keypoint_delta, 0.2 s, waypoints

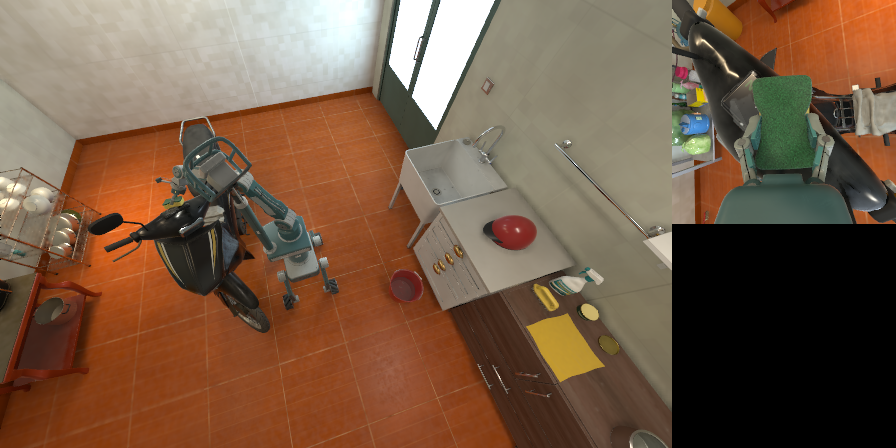R -936 1140 763, -53 72 -45, -22 40 89, 46. Base. Camera 1493, 0 88 47, 100 0 0

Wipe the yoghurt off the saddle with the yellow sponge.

R500500500499502504501498496 B500500500
